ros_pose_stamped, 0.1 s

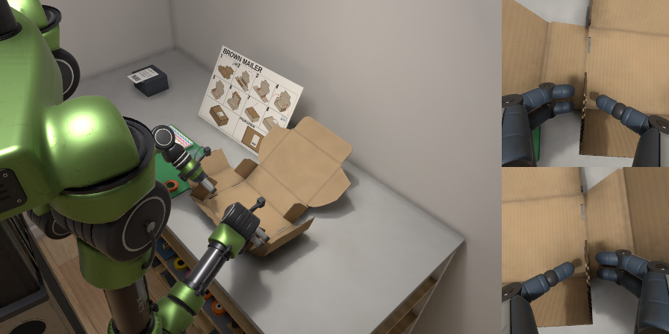R 458 -14 865, 48 4 -88, 8 -100 0, 26, tips 0 -22 129, 12 21 130, -12 21 131. L 437 231 868, 48 4 -88, 8 -100 0, 26, tips 0 22 129, 12 -21 130, -12 -21 131. Base. Camera 28 -652 1839, 40 62 -68, 84 -54 0
right_pose: {position: {x: 0.4584, y: -0.0143, z: 0.8652}, orientation: {x: -0.968, y: -0.039, z: -0.246, w: 0.011}}
right_gripper: {position: 0.0261}
right_thumb: {thumb_x: 0.0000, thumb_y: -0.0222, thumb_z: 0.1291}
right_index: {index_x: 0.0115, index_y: 0.0208, index_z: 0.1305}
right_middle: {middle_x: -0.0115, middle_y: 0.0212, middle_z: 0.1307}
left_pose: {position: {x: 0.4370, y: 0.2315, z: 0.8676}, orientation: {x: -0.968, y: -0.039, z: -0.248, w: 0.010}}
left_gripper: {position: 0.0258}
left_thumb: {thumb_x: 0.0000, thumb_y: 0.0218, thumb_z: 0.1294}
left_index: {index_x: 0.0115, index_y: -0.0211, index_z: 0.1302}
left_middle: {middle_x: -0.0115, middle_y: -0.0211, middle_z: 0.1305}
base: {forward: 0.0000, left: 0.0000, turn_left: 0.000}

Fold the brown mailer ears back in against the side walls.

right_pose: {position: {x: 0.4583, y: -0.0141, z: 0.8628}, orientation: {x: -0.968, y: -0.039, z: -0.247, w: 0.011}}
right_gripper: {position: 0.0266}
right_thumb: {thumb_x: 0.0000, thumb_y: -0.0218, thumb_z: 0.1298}
right_index: {index_x: 0.0115, index_y: 0.0211, index_z: 0.1306}
right_middle: {middle_x: -0.0115, middle_y: 0.0209, middle_z: 0.1308}
left_pose: {position: {x: 0.4370, y: 0.2314, z: 0.8641}, orientation: {x: -0.968, y: -0.039, z: -0.248, w: 0.010}}
left_gripper: {position: 0.0261}
left_thumb: {thumb_x: 0.0000, thumb_y: 0.0220, thumb_z: 0.1295}
left_index: {index_x: 0.0115, index_y: -0.0217, index_z: 0.1304}
left_middle: {middle_x: -0.0115, middle_y: -0.0212, middle_z: 0.1307}
base: {forward: -0.0001, left: 0.0000, turn_left: 0.000}
